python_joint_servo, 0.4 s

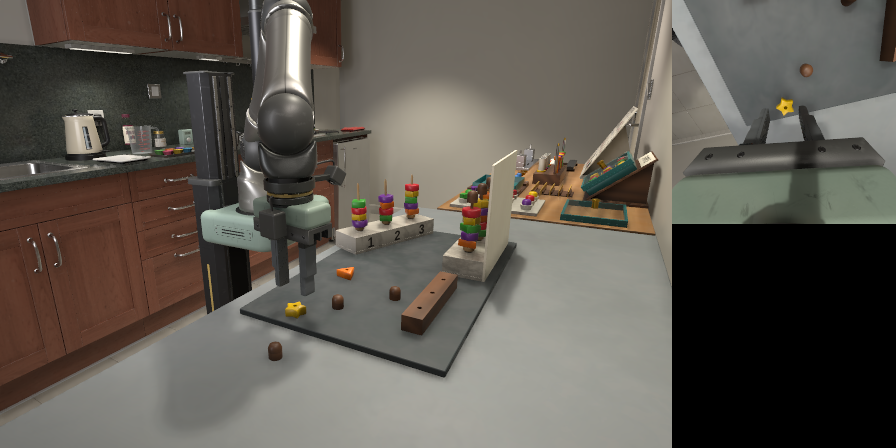R joints 36 39 -18 88 14 55 -137, 428 -426 61, 0 1 -100, 98 -20 0, 42. Torso joints 501. Base. Camera 761 -892 314, -47 84 -28, 87 49 -2
arm.servo_j([0.621, 0.689, -0.314, 1.536, 0.246, 0.961, -2.383])
arm.gripper.move(0.042)
torso.move(0.501)
base.move(0.000, 0.000, 0.000)

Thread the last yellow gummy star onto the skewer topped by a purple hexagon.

arm.servo_j([0.631, 0.703, -0.308, 1.531, 0.248, 0.952, -2.398])
